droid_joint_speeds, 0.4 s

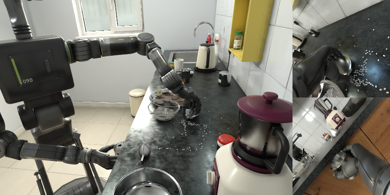R joints 11 1 -57 75 -137 -8 -126, 363 221 854, 3 100 -9, 100 -3 0, 68, tips 15 6 124, 20 88 125, 4 89 125, -13 89 121, -28 89 109. L joints 93 73 -115 89 -126 78 -67, 425 581 934, 1 1 -100, -8 -100 -1, 72, tips 14 -2 124, 22 -89 125, 4 -89 125, -13 -82 121, -28 -84 109. Torso joints 370. Camera 980 -40 1410, -76 50 -42, 57 82 -6

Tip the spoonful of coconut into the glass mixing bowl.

[0.00, 0.00, 0.00, 0.00, 0.00, 0.00, 0.00, 0.45, 0.000, 0.000, 0.000, 0.000, 0.000, 0.000, 0.000, 0.000, 0.000, 0.000, 0.000, 0.000, 0.000, 0.000, 0.000, 0.00, 0.07, 0.01, -0.02, 0.01, 0.06, 0.05, 0.41, 0.000, 0.000, 0.000, 0.000, 0.000, 0.000, 0.000, 0.000, 0.000, 0.000, 0.000, 0.000, 0.000, 0.000, 0.000, 0.000]
